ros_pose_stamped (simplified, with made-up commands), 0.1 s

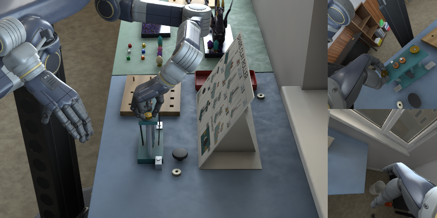R 362 -471 386, 0 0 -100, 100 0 0, 96, tips 15 -12 123, 21 106 124, 4 106 125, -13 107 122, -28 104 102. L 364 -97 180, -1 0 -100, 94 33 -1, 16, tips 21 -33 124, 22 -65 126, 5 -62 125, -10 -42 57, -22 -42 52. Base. Camera 1014 -1256 1100, -38 73 -56, 90 44 -3
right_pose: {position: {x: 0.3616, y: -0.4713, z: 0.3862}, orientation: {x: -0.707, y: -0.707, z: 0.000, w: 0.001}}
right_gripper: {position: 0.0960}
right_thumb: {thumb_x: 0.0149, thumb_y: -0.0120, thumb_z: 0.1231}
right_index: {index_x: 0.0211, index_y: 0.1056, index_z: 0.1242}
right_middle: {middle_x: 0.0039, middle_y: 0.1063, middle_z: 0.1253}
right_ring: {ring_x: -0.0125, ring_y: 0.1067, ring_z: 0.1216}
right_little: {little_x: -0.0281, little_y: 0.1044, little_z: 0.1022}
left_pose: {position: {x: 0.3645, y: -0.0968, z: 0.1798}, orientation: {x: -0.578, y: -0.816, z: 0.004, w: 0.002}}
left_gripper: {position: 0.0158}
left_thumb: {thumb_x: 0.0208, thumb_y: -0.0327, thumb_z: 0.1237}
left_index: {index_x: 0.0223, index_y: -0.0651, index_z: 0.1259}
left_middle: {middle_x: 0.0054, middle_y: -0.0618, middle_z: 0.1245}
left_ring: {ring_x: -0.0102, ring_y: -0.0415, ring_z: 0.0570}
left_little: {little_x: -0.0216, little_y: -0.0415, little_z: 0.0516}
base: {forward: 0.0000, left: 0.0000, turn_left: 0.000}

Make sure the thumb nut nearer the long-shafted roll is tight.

right_pose: {position: {x: 0.3616, y: -0.4710, z: 0.3862}, orientation: {x: -0.707, y: -0.707, z: 0.000, w: 0.002}}
left_pose: {position: {x: 0.3645, y: -0.0958, z: 0.1802}, orientation: {x: -0.579, y: -0.816, z: 0.003, w: 0.002}}
left_gripper: {position: 0.0180}
left_thumb: {thumb_x: 0.0209, thumb_y: -0.0307, thumb_z: 0.1237}
left_index: {index_x: 0.0213, index_y: -0.0671, index_z: 0.1259}
left_middle: {middle_x: 0.0054, middle_y: -0.0628, middle_z: 0.1245}
left_ring: {ring_x: -0.0091, ring_y: -0.0405, ring_z: 0.0580}
left_little: {little_x: -0.0210, little_y: -0.0408, little_z: 0.0518}
base: {forward: -0.0001, left: 0.0000, turn_left: 0.000}
